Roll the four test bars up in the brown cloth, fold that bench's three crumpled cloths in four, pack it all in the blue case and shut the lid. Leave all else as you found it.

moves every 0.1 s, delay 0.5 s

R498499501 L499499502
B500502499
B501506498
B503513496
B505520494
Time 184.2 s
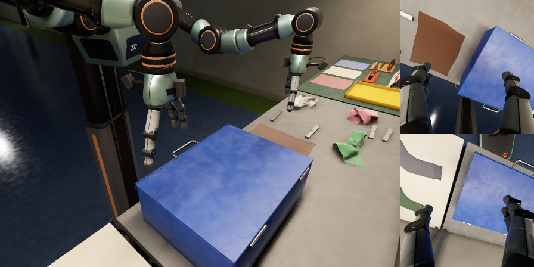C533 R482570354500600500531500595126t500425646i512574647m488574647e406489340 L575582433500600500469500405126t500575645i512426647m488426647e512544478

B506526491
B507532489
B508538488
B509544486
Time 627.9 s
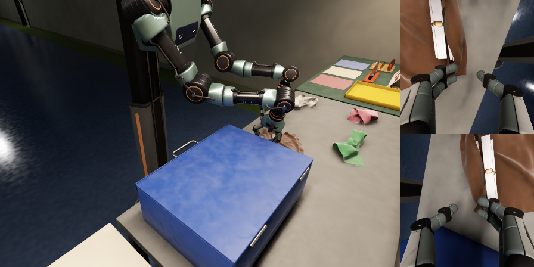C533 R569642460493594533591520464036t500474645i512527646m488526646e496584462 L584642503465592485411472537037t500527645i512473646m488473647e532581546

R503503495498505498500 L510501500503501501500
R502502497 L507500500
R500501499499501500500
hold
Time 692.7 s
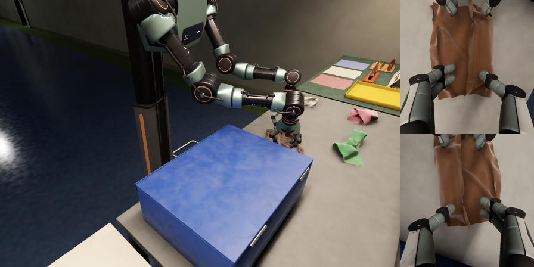C533 R591644457515593533596494472037t500473645i512527646m488527646e505582458 L599644489488592463403498526036t500527645i512473646m488473646e533584544

R511503494497501497500 L512501501503496497500t500506502m500496501
R508501496t500498501 L507501501502497498500
R502500499
hold
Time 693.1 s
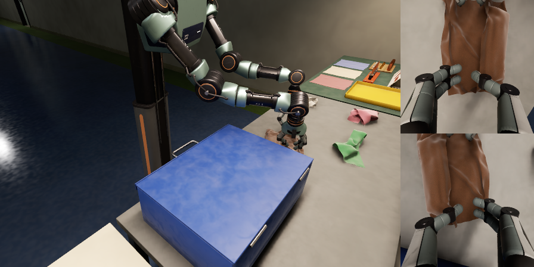C533 R598645454520594529595489471025t500480644i512521646m488522645e509579456 L606646489494594467402501521024t500520644i512479645m488479645e538581543

hold
R499499501500500499500
R499499500
B503500500
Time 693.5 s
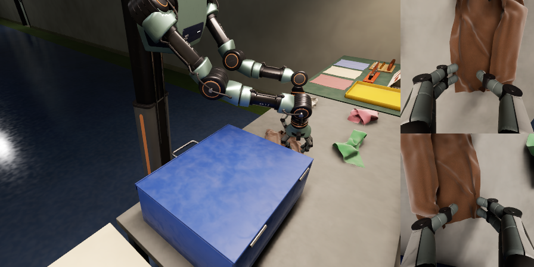C533 R601646452523594526594486470034t500474645i512525646m488525646e511576455 L610647489497595470402503517033t500526646i512476646m488475646e540579542

B512498500
L500499500 B520497500
B520497500
B511499500
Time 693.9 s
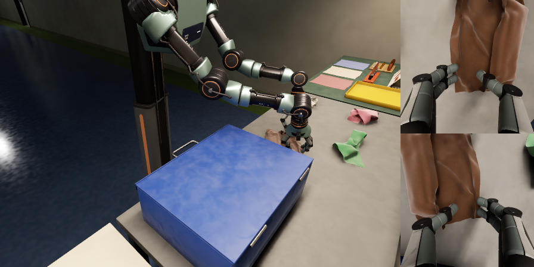C533 R601646452523594526594485470034t500474646i512525646m488525646e511577455 L609646489497595470402503517033t500526646i512476646m488475646e540579542

hold
hold
hold
hold
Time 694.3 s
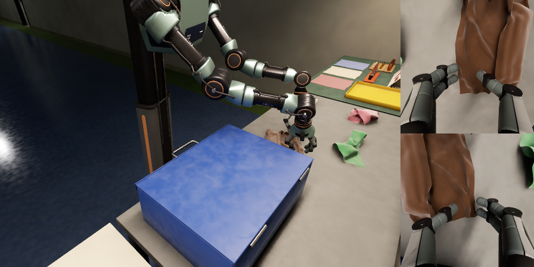C533 R607646449523594526594485470034t500474646i512525646m488525646e517576451 L615647486497595470402503517033t500526646i512476646m488475646e546578539

hold
hold
hold
hold
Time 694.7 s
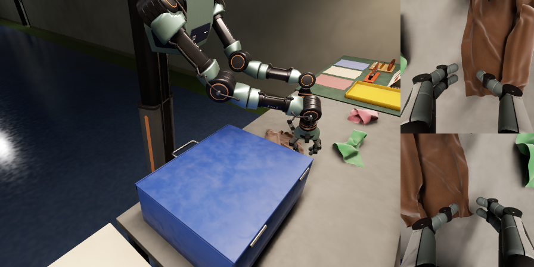C533 R607646449524594526594484470034t500474646i512525646m488525646e517577452 L615646486498595469402503517033t500526646i512476646m488475646e546579539

hold
hold
R498503500501500501500t500497500i500503500m500503500 L496503502499499499500t500499500m500501500
R497508500502501501500 L494508502
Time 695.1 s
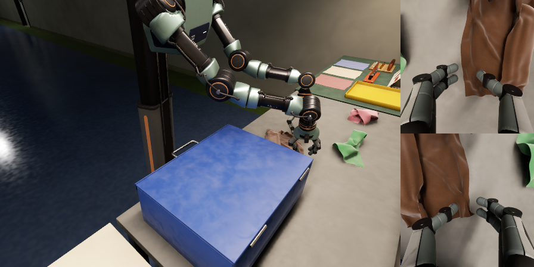C533 R608647449523594526594485470034t500474646i512525646m488525646e517577451 L616647485497595470402503518033t500526646i512476646m488475646e547579539

R496510500502501501500 L492510503498499499500
R494510502502501501500 L492509503498498498500
R495508502501501501500 L491510504498498498500
R494509502502501502500 L491509503498499498500
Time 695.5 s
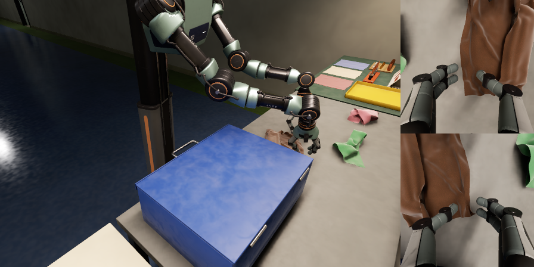C533 R607647449523594527594485470035t500474646i512525646m488525646e517576451 L615647486498595469402504517033t500526646i512476646m488475646e546579539

R495508501 L492509503498499498500
R496507500501501501500 L494508502498499498500
R497506500 L496506501499499499500
R498504500501500500500 L497504501
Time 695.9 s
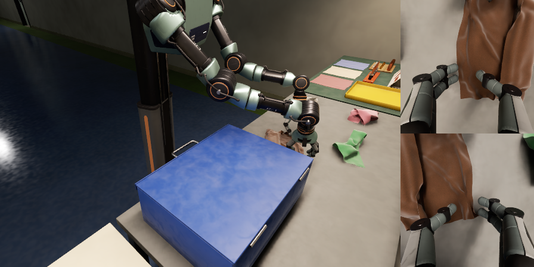C533 R606651449522593529594488468039t500471646i512528647m488528646e518576450 L612651487501594467401506515032t500525646i512476646m488476646e541583541

R499502500 L498503501
R498502500
R498501501 L499501500
L499500500
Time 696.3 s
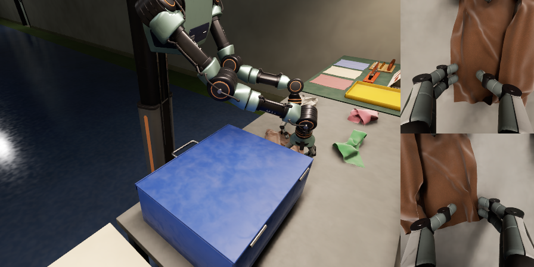C533 R604655450520593530594490467040t500471646i512528647m488528646e519575449 L610655487503593465401508513032t500525646i512476646m488476646e537585542

hold
hold
Rt500499500
Rt500503500i500496500m500497500 Lt500496500i500504500m500504500
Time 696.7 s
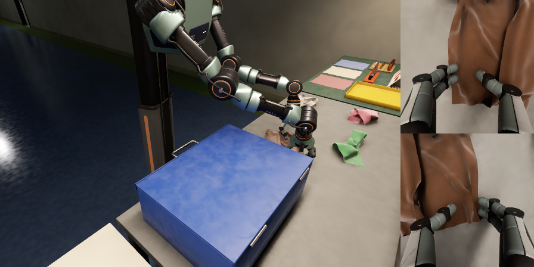C533 R605656450520593531594490467039t500471645i512528647m488528646e519574448 L610656487503594465401508513032t500525645i512476646m488476646e537585542

Rt500504500i500495500m500496500 L498500501t500495500
R498500501499500499500 L497499501i500504500m500504500
Rt500504500i500495500m500496500 L496499501t500495500i500504500m500504500
R497499501499500498500t500504500i500495500m500496500 L496499500t500495500i500504500m500504500
R497499501t500504500i500495500m500496500 L496499500t500495500i500504500m500504500
R497499501t500504500i500495500m500496500 L496499501t500495500i500504500m500504500
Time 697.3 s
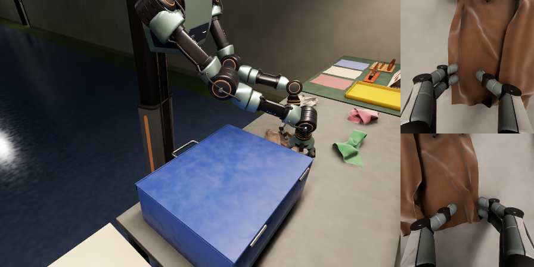C533 R604656450520593531594491467035t500473645i512525647m488526646e520574448 L610656488503594465401508513027t500522645i512478646m488478646e537585542

R497499501500501499500t500504500i500495500m500496500 L496498501t500495500i500504500m500504500
R497498501t500504500i500495500m500496500 L496498501499500499500t500495500i500504500m500504500
R497498502499500499500t500504500i500495500m500496500 L496498500t500495500i500504500m500504500
R497498502t500504500i500495500m500496500 L496498501500500500500t500495500i500504500m500504500
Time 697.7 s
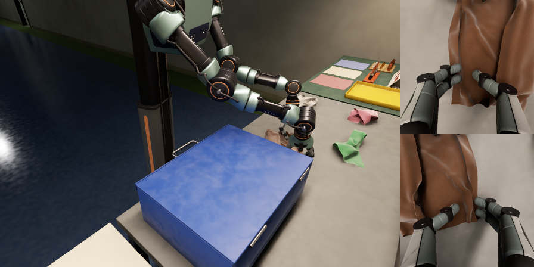C533 R604656450522593530594489467026t500478645i512520647m488521646e517576449 L608656488503594465401508513017t500516645i512482646m488482646e536586542

Rt500504500i500495500m500496500 Lt500495500i500505500m500505500
R499498500t500504500i500495500m500496500 Lt500495500i500505500m500505500
Rt500504500i500495500m500496500 L499499500t500495500i500505500m500505500
Rt500504500i500495500m500496500 Lt500495500i500505500m500505500
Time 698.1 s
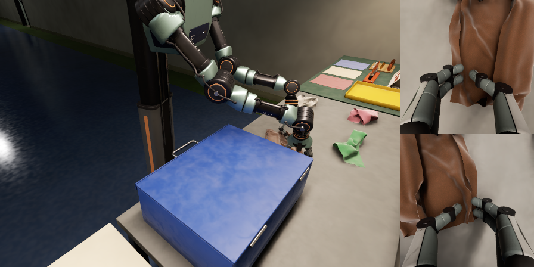C533 R603656450523593529593488467016t500482645i512514647m488517646e515578450 L607656488504593464401509513007t500511645i512487646m488487646e534587543

Rt500504500i500495500m500496500 Li500505500m500505500
Rt500504501i500495500m500496501 Li500505500m500505500
Rt500504501i500495500m500496501 Li500506499m500506499
Rt500505500i500495500m500495500 Lt500492496i500505497m500506497
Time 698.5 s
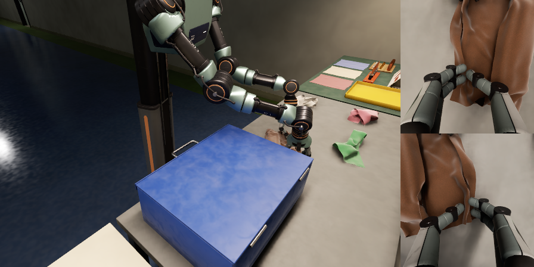C533 R603656450523593529594487467007t500487645i512509647m488513646e515579451 L607656488504593464401509513000t500505646i512492647m488492647e533587543

Rt500506499m500493499 Lt500481490i500514493m500514493
Rt500507499m500493499 Lt500473483i500520489m500519489
Rt500502499m500493500 L499499500t500474482i500521488m500520489
Rt500514493i500488494m500490495 Li500521488m500519489
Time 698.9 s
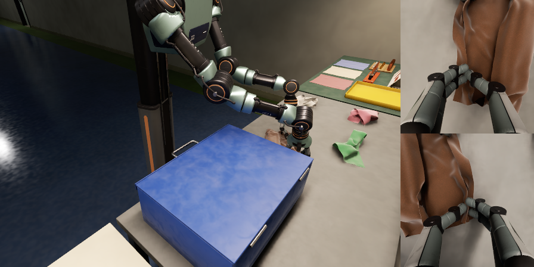C533 R603656450523593529594487467000t500491646i512504647m488509647e515579451 L607656488504593464401509513000t500504647i512495647m488495648e533587543

Rt500522488i500482491m500484492 Lt500476483i500521488
Rt500521489i500484492m500486492
Rt500518491i500486493m500487494 Lt500477483i500520488m500517490
Li500521488
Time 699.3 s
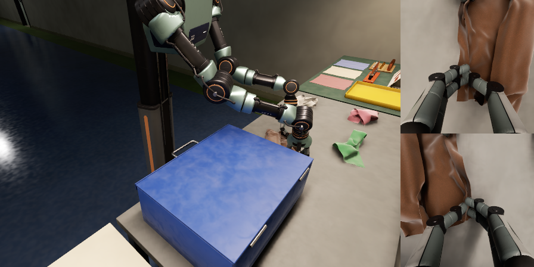C533 R603656450523593529593487467000t500492647i512504648m488506648e515579451 L607656488504593464401509513000t500498644i512497646m488499645e533587543

Lt500476482m500517489
R499498501 L499498501
R498496501 L498495501t500477483
R497493501 L498493501
R497491501t500519491 L498492501
R497491501t500519490m500486493 L497492501
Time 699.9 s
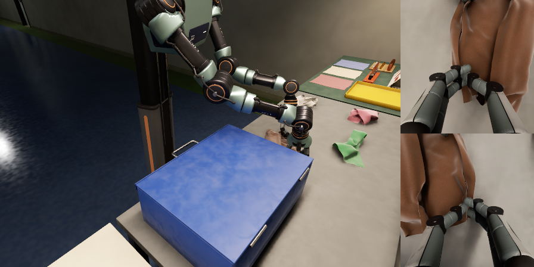C533 R603656450523593529593487467000t500493647i512502648m488505647e515579451 L607656488504593464401509513000t500497643i512499645m488502644e533587543

R498492501t500520490i500485492 L497492501m500516491
R498493501t500520489m500485492 L498493500
Rt500521489i500484492
Ri500484491m500484492 L499498500
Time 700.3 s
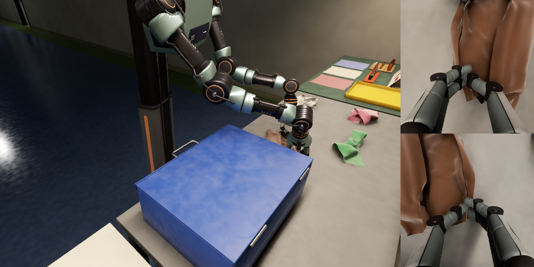C533 R603654450523593529594487467000t500493647i512502648m488505647e514580451 L606654488504593464401509513000t500495642i512500645m488503643e532588543

Rt500522488i500483491
Rm500483492
Rt500523487i500482490m500483491
Rt500524487m500482491
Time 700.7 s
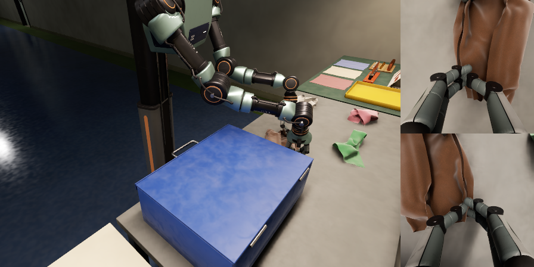C533 R602651450523593529593487467000t500493646i512502648m488505647e513581452 L606651488504593464401509513000t500495642i512501645m488504643e531588542

Rt500524486 Lt500510503i500495502m500492503
Rt500525486i500481489m500481490
Rt500525485 L499499501t500509503i500496502m500493503
Lt500507503i500497501m500494503
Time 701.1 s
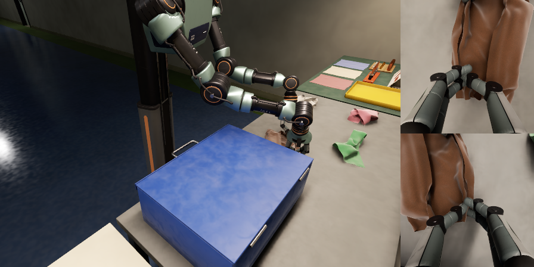C533 R602651450523593529594487467000t500493646i512502647m488505647e513581452 L606651488504593464401509513000t500495642i512501645m488504643e531588542

Rt500526485i500480489m500480490 L500499500t500513503i500490502m500487503
Rt500526484m500480489 L502499499501501501500t500523503i500481502m500479503
Rt500527484i500479488m500479489 L503498499t500523502i500481501m500477503
L503498499501502501500t500526504i500479502
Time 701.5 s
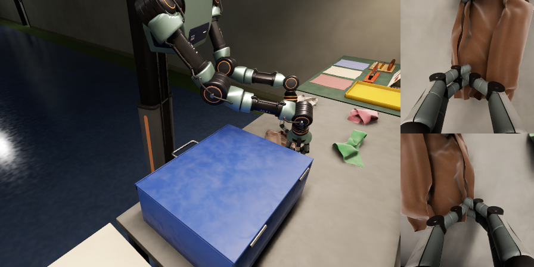C533 R602651450523593529594487467000t500493646i512502647m488505647e513581452 L606651488504593464401509513000t500499643i512499645m488502644e531588542

Rt500528483m500478488 L503499499501502501500t500516501i500487500m500482502
Rt500528482i500478487 L503499499502502502500
Rt500529482 L502499499t500503500
Rt500529481i500477486m500477487 L502499499501501501500i500499500
Rt500530481
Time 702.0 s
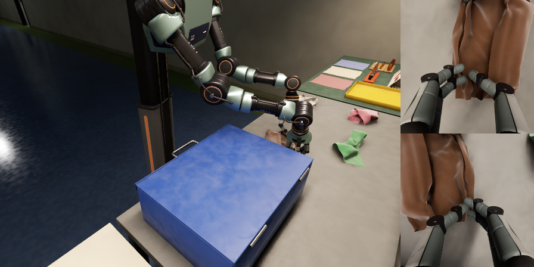C533 R602651450523593529594487467000t500493646i512502647m488505647e513581452 L607651488502594465401507515020t500519645i512482646m488484646e534587542

Rm500476487 Lt500499501i500501500m500501500
Rt500530480i500476486m500476486 Lm500501500
Rt500531479i500476485
Rt500532479i500475485m500475486
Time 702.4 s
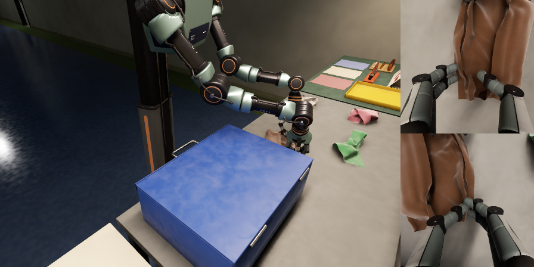C533 R602651450523593529594487467000t500494646i512502647m488505647e513581452 L608651487499595467402505517036t500527645i512474647m488474647e538585541

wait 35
L502499497500497498500t500498500
L504500493499495496500t500495498i500503499m500503499
L504502492499495495500t500498500i500502500m500502500
L502503494499496496500t500496499i500503500m500503500
L501503497t500501500i500499500m500499500
L500504499500498499500t500501500i500500501m500500501
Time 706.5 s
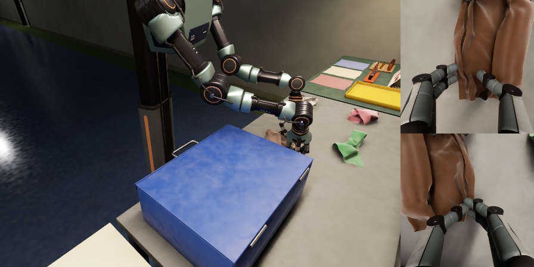C533 R602651450523593529594487467000t500494646i512501647m488505647e513581452 L609651487499595468402505517034t500526646i512475647m488475647e538585540

L501504500500499499500
L500504500
L499504501i500501500m500501500
L499504501
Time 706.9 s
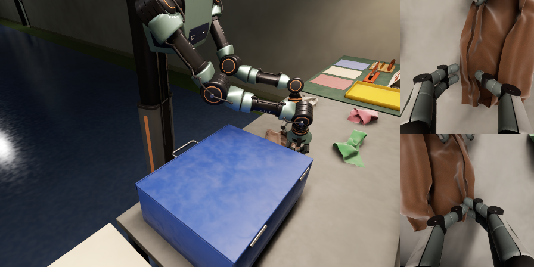C533 R602651450523593529594487467000t500494646i512501647m488505647e513581452 L611653484507594467401511510028t500522645i512477646m488477646e536585539

hold
L499500500
hold
hold
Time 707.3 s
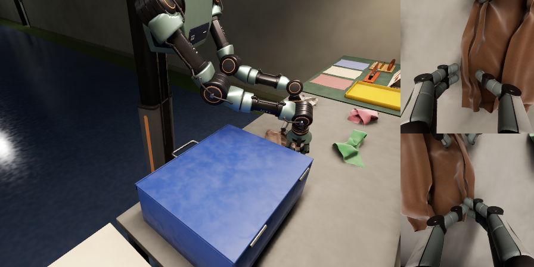C533 R602651450523593529594487467000t500494646i512501647m488505647e513581452 L611655484508594467401511509030t500523645i512477647m488477647e537584539

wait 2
Lt500496500i500506499m500506499
L500498501500500501500
Li500506500m500506500
L501498501500500501500t500496500i500505500m500505500
L500499500501500502500t500496500i500505500m500505500
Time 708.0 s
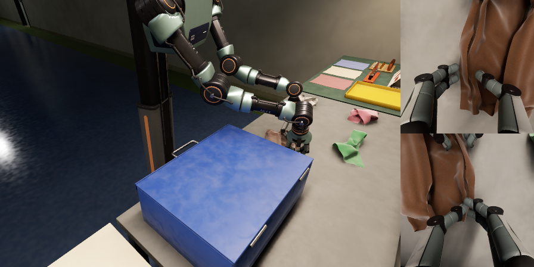C533 R602651450523593529594487467000t500494646i512501647m488505647e513581452 L611656484508594467401512509029t500523645i512477647m488477647e537584539

Lt500496500i500505500m500505500
L500498500500501501500t500496500i500505500m500505500
L500498501500501501500t500496500i500505500m500505500
Lt500496500i500505500m500505500
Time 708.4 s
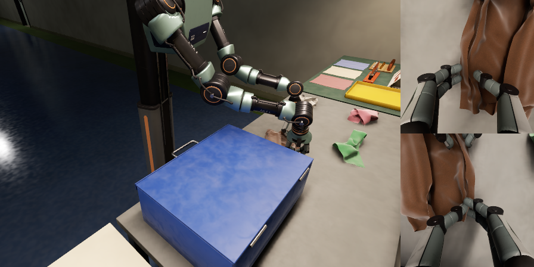C533 R602651450523593529594487467000t500494646i512501647m488505647e513581452 L611656484507594467401510509019t500519645i512483647m488483647e538584539

Lt500496500i500505500m500505500
Lt500496500i500505500m500505500
Lt500496501i500505500m500505500
Lt500496501i500505500m500506500
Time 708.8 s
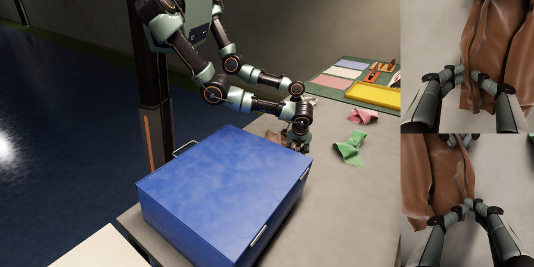C533 R602651450523593529594487467000t500494646i512501647m488505647e513581452 L612656484504594467401508510008t500514645i512489647m488489647e540583539

Lt500495500i500505500m500505500
Lt500494500
Lt500493499
Lt500491496i500507497m500508497
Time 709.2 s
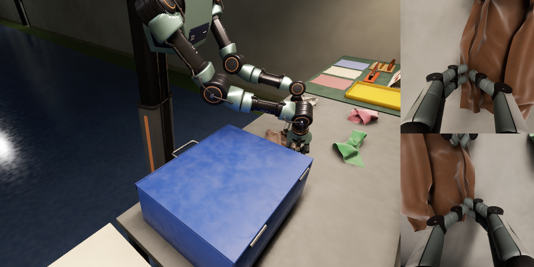C533 R602651450523593529594487467000t500494646i512501647m488505647e513581452 L612656484504594467401508510000t500510645i512495647m488495647e540583539

Lt500479488i500517491m500517491
Lt500470480i500525485m500526485
Lt500467478i500527484m500527483
L498496500i500525485
L498493501t500469479
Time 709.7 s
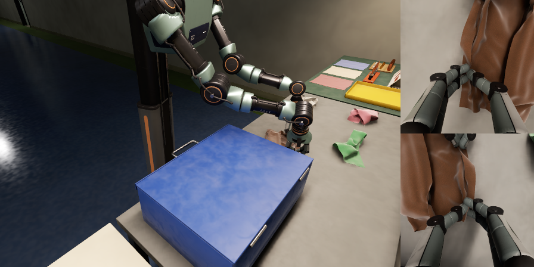C533 R602651450523593529594487467000t500494646i512501647m488505647e513581452 L612656484504594467401508510000t500507647i512496648m488496648e540583539

L497492501m500526484
L497492501
L497492501
L498492501
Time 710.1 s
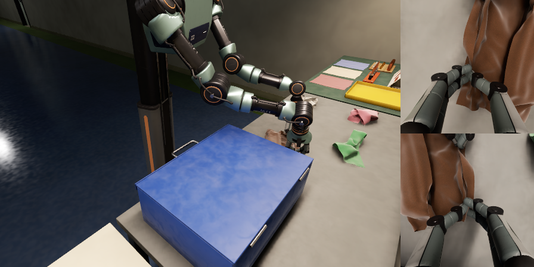C533 R602651450523593529594487467000t500494646i512501647m488505647e513581452 L612655484504594467401508510000t500505646i512500646m488497647e540583539

hold
hold
hold
L499498501
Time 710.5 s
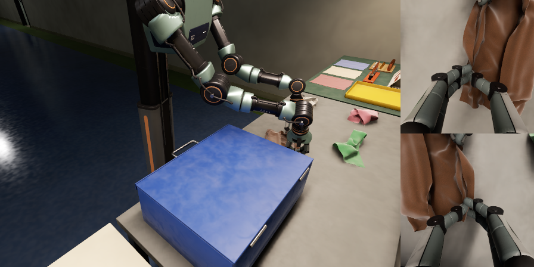C533 R602651450523593529594487467000t500494646i512501647m488505647e513581452 L611652484504594467401508510000t500505646i512500646m488497647e538584539

hold
R498497501 L498497501500500501500
R496493502501500501500 L496494501500502502500
R494491502501499502500 L495491502500503503500
R493490502501498503500 L494491502500504504500
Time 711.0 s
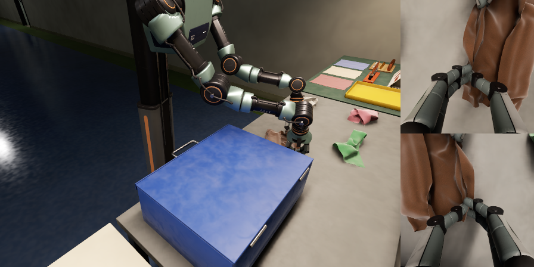C533 R602651450523593529594487467000t500494646i512501647m488505647e513581452 L611651484504594467401508510000t500505646i512500646m488498647e538584539

R493490503501498503500 L494491502500504504500
R493490503501499503500 L494491502500504503500
R492491503501499503500 L493490503500504503500
R492491503501499503500 L492491504500504504500
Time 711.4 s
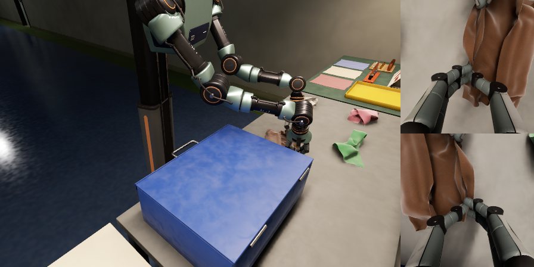C533 R601650451522593530594488467000t500494646i512501647m488505647e512581452 L610650484502595467401506511000t500505646i512500646m488497647e538584539

R491491504501499503500 L491492504501504504500
R491492504500498503500 L491492503501504504500
R490492504500498504500 L490492503500504504500
R490492503500499504500 L490492503500504504500
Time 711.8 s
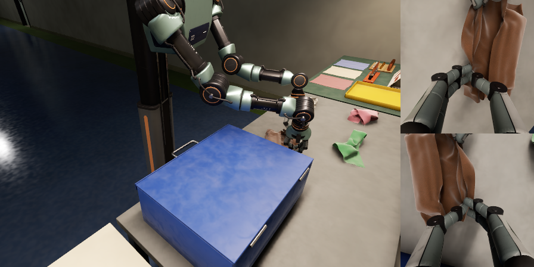C533 R599646452517593532595493469000t500494646i512501647m488505647e511582453 L608646485495594468401501517000t500505646i512500646m488498647e539583539

R491493503501499503500 L492493503500503503500
L495495502
hold
hold
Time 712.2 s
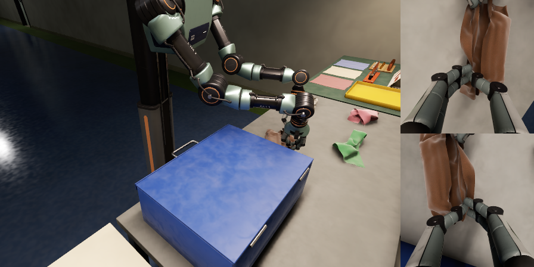C533 R595643453513594533596497471000t500494646i512501647m488505647e511582454 L604643486488594469403495523000t500505646i512500646m488498647e539583539

hold
hold
L499499500
hold
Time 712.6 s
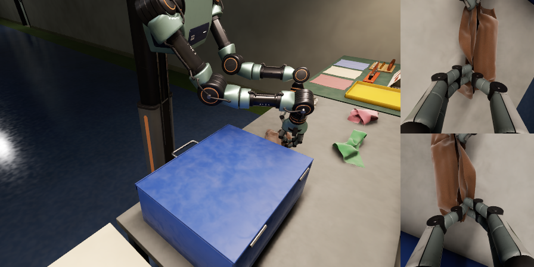C533 R593641454509594534596501472000t500494646i512501647m488505647e510582455 L602641487484594469404492526000t500505646i512500646m488497647e539584540

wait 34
B492500500
B478501500
B465501500
B464501499
B472501500
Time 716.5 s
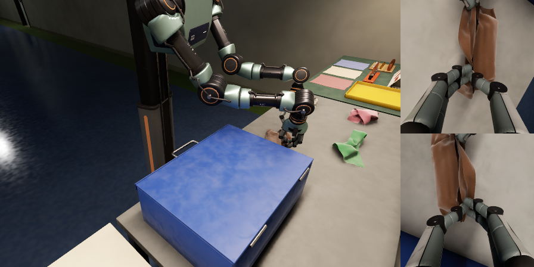C533 R593641454509594534596501472000t500494646i512501647m488505647e510582455 L602641487484594469404492526000t500505646i512500646m488498647e539584539

hold
hold
hold
hold
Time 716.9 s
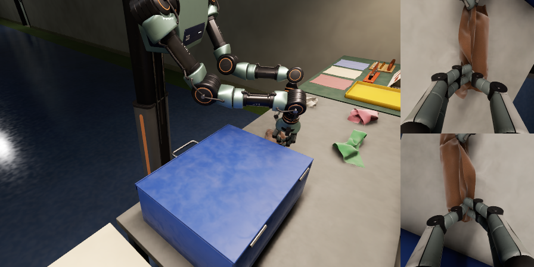C533 R582641458509594534596501472000t500494646i512501647m488505647e499583459 L591641492484594469404492526000t500505646i512500646m488498647e528584544

hold
hold
hold
hold
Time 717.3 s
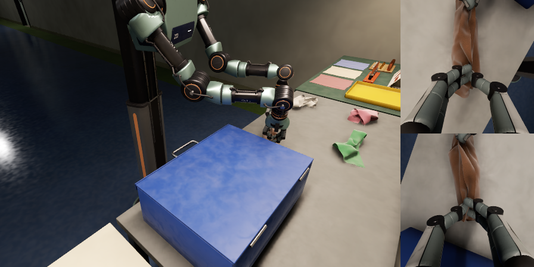C533 R580642459509594534596501472000t500494646i512501647m488505647e497582460 L589642493484594469404492526000t500505646i512500646m488498647e526583545

hold
hold
hold
hold
